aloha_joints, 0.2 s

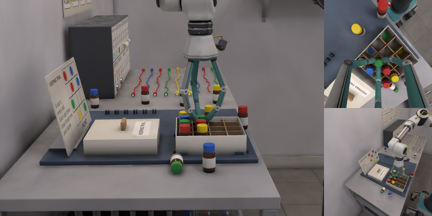R joints 114 -1 -113 88 -69 69 153, 434 172 77, 0 0 -100, -32 95 0, 20, tips 0 -15 199, 15 9 199, -15 9 199. Torso joints 287. Base. Camera 412 1347 403, 10 -96 -25, -100 -9 -2
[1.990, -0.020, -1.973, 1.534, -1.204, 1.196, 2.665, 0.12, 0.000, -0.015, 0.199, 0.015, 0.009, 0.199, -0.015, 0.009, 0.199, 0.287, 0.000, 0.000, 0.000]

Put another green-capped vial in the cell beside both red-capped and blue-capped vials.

[1.988, -0.020, -1.975, 1.533, -1.206, 1.195, 2.665, 0.03, 0.000, -0.014, 0.199, 0.012, 0.008, 0.198, -0.012, 0.009, 0.198, 0.287, 0.000, 0.000, 0.000]
